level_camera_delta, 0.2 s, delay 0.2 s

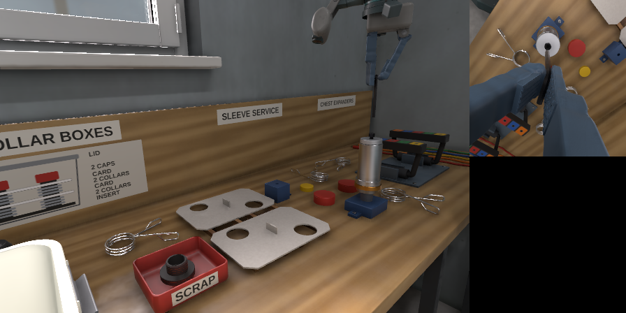R 318 3 646, 0 100 -1, -90 0 45, 5. Camera 1099, -1 25 97, 100 4 0

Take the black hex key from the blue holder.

R499509500501486501495
